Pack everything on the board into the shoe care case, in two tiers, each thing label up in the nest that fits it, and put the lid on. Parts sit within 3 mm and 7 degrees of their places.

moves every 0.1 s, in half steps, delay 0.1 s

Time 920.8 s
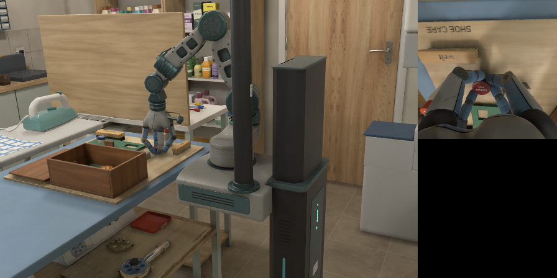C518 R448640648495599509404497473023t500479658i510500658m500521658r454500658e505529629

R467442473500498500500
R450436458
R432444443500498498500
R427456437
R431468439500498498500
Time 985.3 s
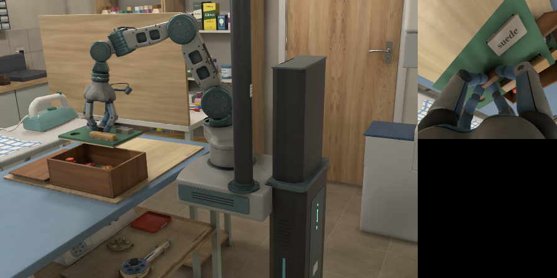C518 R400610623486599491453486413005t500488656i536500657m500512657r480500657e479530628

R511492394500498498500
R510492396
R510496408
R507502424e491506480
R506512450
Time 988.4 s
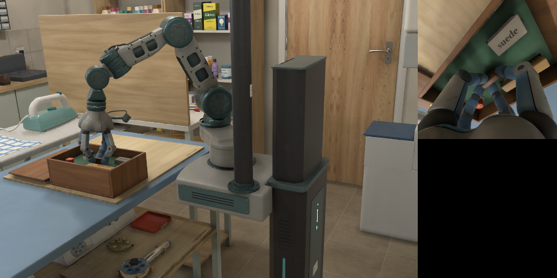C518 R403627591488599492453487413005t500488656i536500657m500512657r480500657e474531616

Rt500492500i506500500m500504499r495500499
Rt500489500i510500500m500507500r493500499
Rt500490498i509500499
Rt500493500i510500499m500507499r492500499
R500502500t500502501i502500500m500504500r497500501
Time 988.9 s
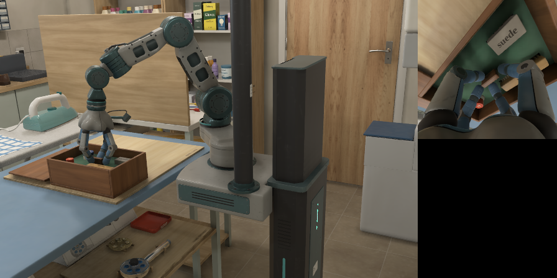C518 R403626591488599492453487413020t500478655i544500657m500518657r474500656e474531616

Rt500504502i499500501m500502500r500500501
Rt500505502i497500501m500500501r502500502
Ri497500501
hold
Rr501500500
hold
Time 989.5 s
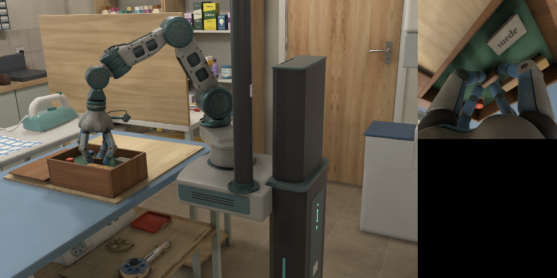C518 R403627591488599492453487413019t500482658i543500658m500520657r473500658e474531616

hold
R498476502
R494452504500498500500
R479434515500496502500
R461430530500492500500
R440444547502486500500
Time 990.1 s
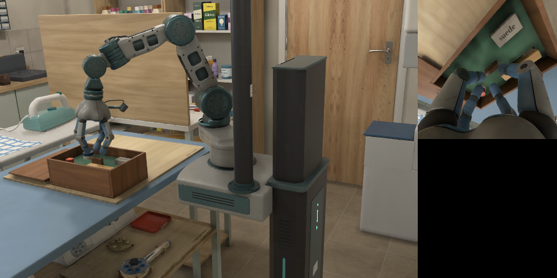C518 R400616594487599492455487412019t500482658i543500658m500520657r473500658e475530617

R421462561504482500500
R411484568502482500500
R407500570502482500500
R407512570504480502500e415546518
R409520568504480502500e415556522
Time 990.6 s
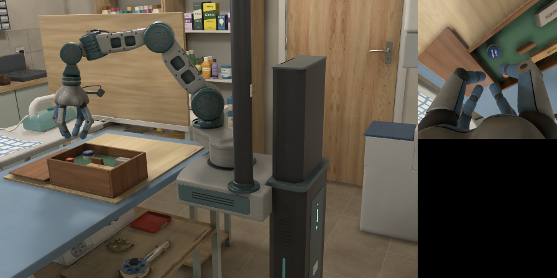C518 R379610610489599492470489405019t500482658i543500658m500520657r473500658e460535620

R415536566502482502500e417556522
R421552563502484502500e423558521
R438564547502488502500
R459568530502492502500
R477560515
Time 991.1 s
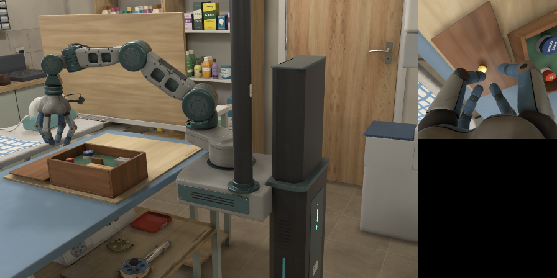C518 R360621625490599492484490402019t500482658i543500658m500520657r473500658e438550626

R490546506
R498524500
hold
hold
hold
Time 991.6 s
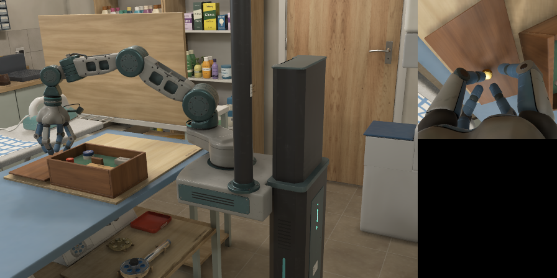C518 R358629626489599492485491402019t500482658i543500658m500520657r473500658e435555626

hold
hold
R500502500
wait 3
Rt500489500i491500501m500508500r498500500
hold
Rt500491500i491500500
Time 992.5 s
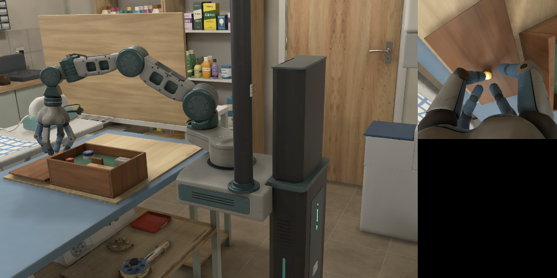C518 R358630626489599492485491402022t500480658i542500658m500521657r473500657e436555626

Ri491500499
hold
Rm500501500
hold
hold
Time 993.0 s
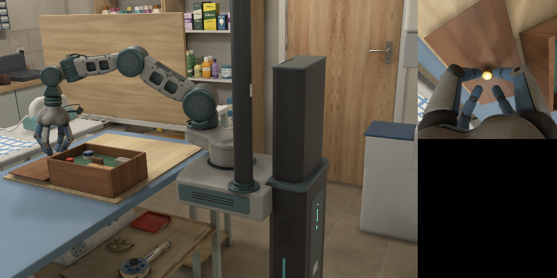C518 R358630626489599492485491402038t500472658i529500658m500528658r472500658e436555626

hold
R500518500
R502534500502498500500
R502536500
R500526500
R500514500
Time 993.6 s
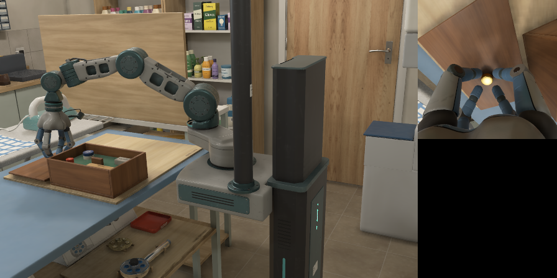C518 R358635627490599493486492401038t500472658i529500657m500528658r472500658e435556626

hold
hold
hold
R500500500t500505500i495500500m500495500r505500500
hold
Rt500505500i495500500m500495500r505500500
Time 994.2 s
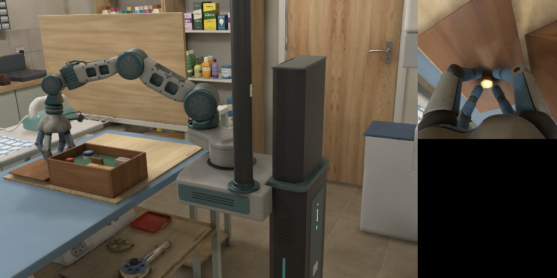C518 R358637627489599493486492401037t500472658i528500657m500528658r472500658e435557626

Rt500505500i495500500m500495500r505500500
Rt500505500i495500500m500495500r505500500
Rt500501500i495500500m500495500r505500500
Ri495500500m500499500r500500499
Rt500512494i485500492m500484492r516500492
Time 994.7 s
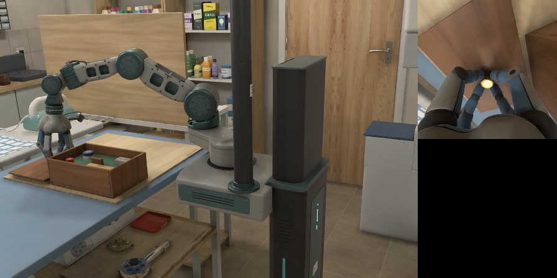C518 R358637627489599493486492401025t500478658i521500658m500521658r478500659e435557626

Rt500522488i471500482m500470481r531500481
Rt500524487i469500479m500467479r534500479
Rt500520489i473500483m500471482r531500482
hold
R500496500
R500480500i473500483
R500456500t500521489i471500482m500469481r532500480
R500430500t500523487i468500478m500466477r536500476
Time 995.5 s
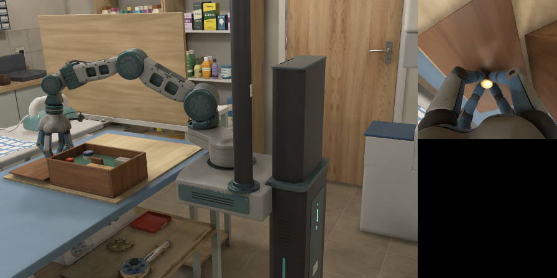C518 R358636627490599493486492401021t500480657i519500657m500520657r479500657e435556626

R500414498t500526485i464500474m500463473r539500473
R500414500t500527484i463500473m499461472r540500471
R502424500
R502442500m499461472
R500460498
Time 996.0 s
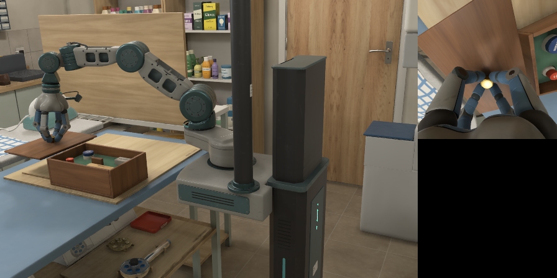C518 R358616627489599493486492401020t500480657i519500657m500519657r479500657e436550625

R500478500
hold
hold
hold
R508498492500508500500
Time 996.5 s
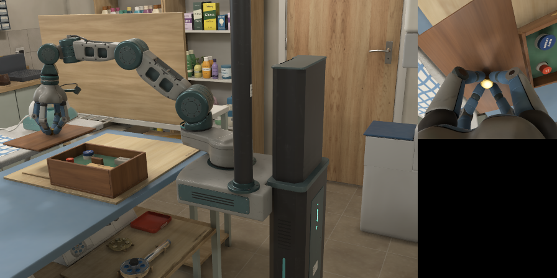C518 R358611627489599493486492401020t500480657i519500657m500519657r479500657e436549625

R517498487500516500500
R527496479500526500500e534488493
R535496473500532500500
R539496470500536500500
R541494468500536500500i463500472m499461472
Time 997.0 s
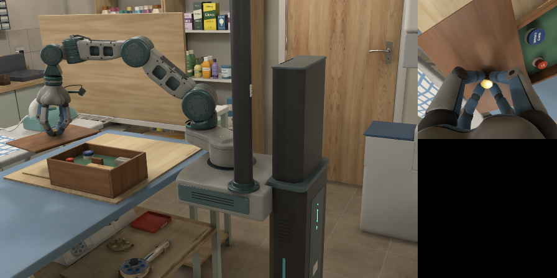C518 R363611623488599495469492405020t500480657i519500657m500519657r479500657e442546623

R539496468500538500500m499461472
R539496470500538498500m499461471
R541496470500536498500t500526484m499461471
R539496468500536500500m499461471
R539496470500538500500m499461472
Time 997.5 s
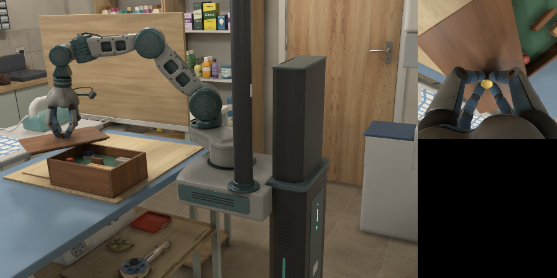C518 R373611614488599499439492421020t500480657i518500657m500519657r479500657e453539619

R539496470500538498500m498461472
R539496470500536498500m498461472
R539496468500536500500m498461472
R539496468500538500500m498461472
R539496468500538498500m498461472
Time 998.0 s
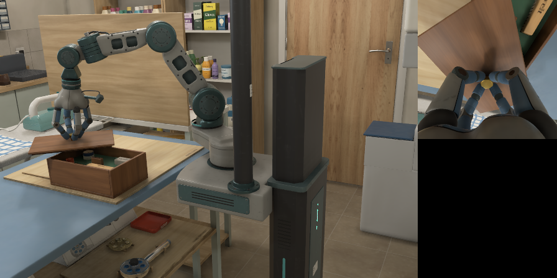C518 R384610606488599504416492447020t500480657i518500657m500519657r479500657e462534615

R539496470500536498500m498461471
R539496470500536498500m498461471
R539496470500536498500m498461471
R539496468500536500500m498461472
R539496468500538500500m498461471r541500470
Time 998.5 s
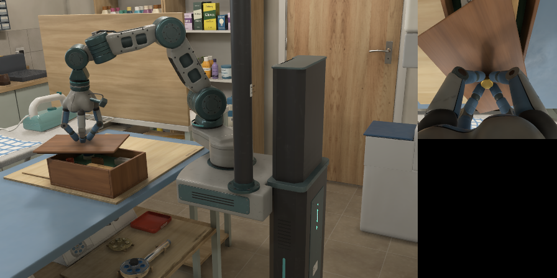C518 R394610598491599507403492478020t500480657i518500657m500519657r479500657e468531612

R537496470500536500500m498461471
R533500473500532498500m498461471
R529506477500528498500m498461471
R521514483500520500500m498461471
R512518491500512500500t499526485m498461471
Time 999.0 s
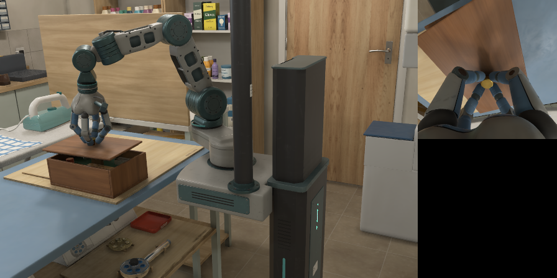C518 R403610591494599510401493510020t500480657i518500657m500519657r479500657e472529610

R506512496t499526485m498461471
Rt499526485m498461471
Rt499526485m497461471
Rt499526485m497461471
R500498500t499526485i463499472m497461471r541499470
R500506502498498500500t499526485i463499472m497461471r541499470
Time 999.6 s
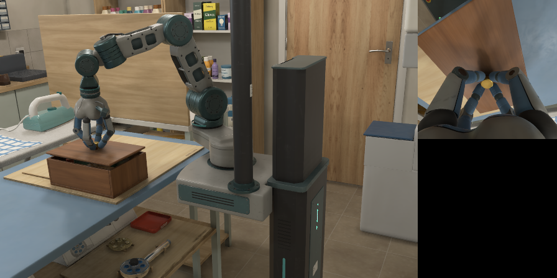C518 R405613590494599511401493515020t500480657i518500657m500519657r479500657e472530610

R500512502t499526485i463499472m497461471r541499470
R500514502t499526485i463499472m497461471r541499470
R500512500t499526485m497461471r541499470
Rt499526485m497461471r541499470e498510498
Rt499526485m497461471r541499470
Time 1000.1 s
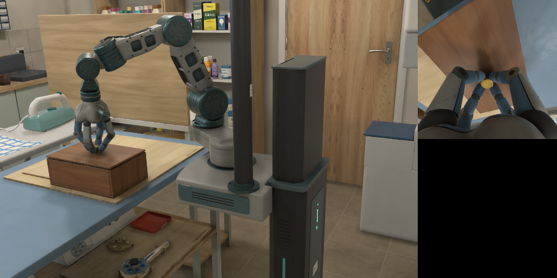C518 R405617590494599510401493514020t500480657i518500657m500519657r479500657e472530610

Rt499526485m497461471r541499470
Rt499526485i463499473m497461471r541499470
R500500500t499520489i471499481m498469480r533499479
Rt500507497i489500495m499489495r512500495
Rt500499500i501500500m500501500r499500500
Rt500497500i503500500m500503500r497500500
Rt500495500i505500500m500505500r495500500
Rt500483499i518500499m500517499r483500499
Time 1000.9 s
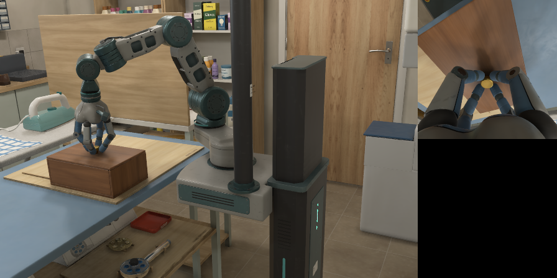C518 R405617590494599510401493514025t500478657i521500657m500522658r477500658e472531610

Rt500472500i529500500m500529500r472500499
Rt500472500i529500500m500529500r472500500
Rr481500500
Rm500509500
Rr497500500
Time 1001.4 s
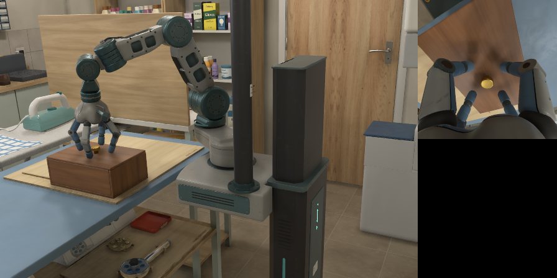C518 R405617590494599510401493514085t500447657i551500657m500551658r448500658e472531610

hold
R500496500
R500478500
R502458500500500502500
R504446500499498512500
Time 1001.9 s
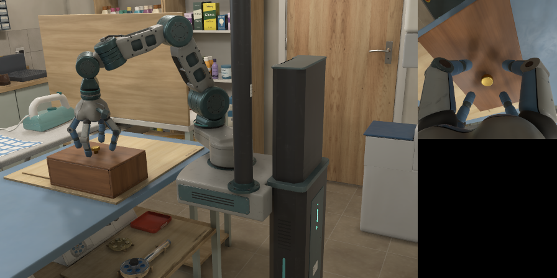C518 R405614590494599509401493514090t500445657i554500657m500554658r446500658e473530610

R508442500501498522500
R510444500501500532500
R510452498500498536500
R512460499500498538500
R512464499500498538500
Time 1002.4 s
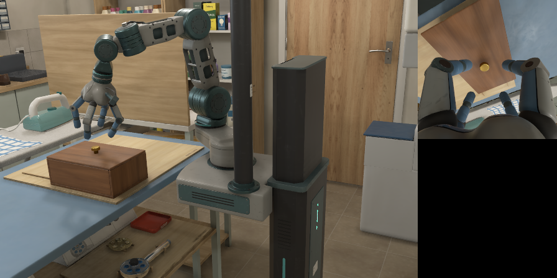C518 R406600590469595509406468512090t500445657i554500657m500554658r446500658e486526615

R512464499500498538500
R512464501500498536500
R512466501500498536500e549498528
R512468501500500536500e539500530
R512470499501500534500e523502533
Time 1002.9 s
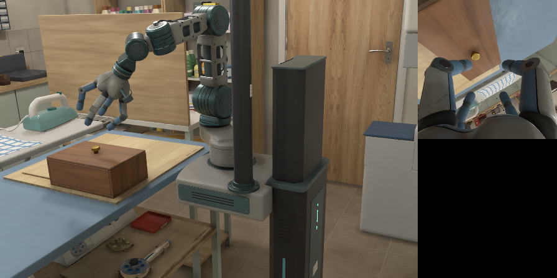C518 R409590590439579509422438511090t500445657i554500657m500554658r446500658e501524624

R506476498499498528500e509504532
R504482498499498520500e499502524
R504488500501500514500e495502516
R502494500
hold
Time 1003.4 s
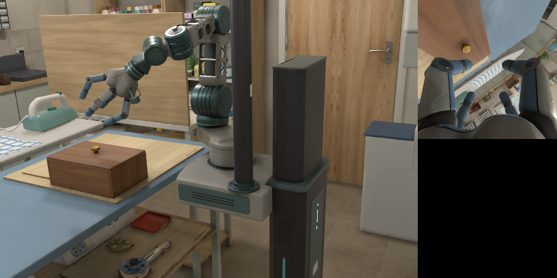C518 R410585589424565508436424510090t500445657i554500657m500554658r446500658e504525631

R500500500500500500500
hold
hold
hold
hold
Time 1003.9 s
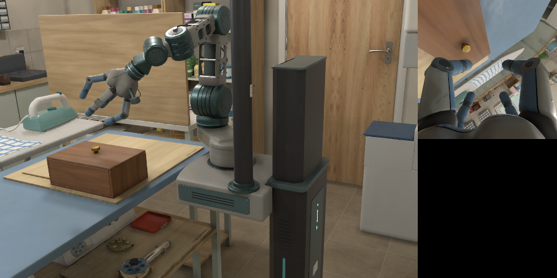C518 R410585590424564508436424510090t500445657i554500657m500554658r446500658e504525631

hold
hold
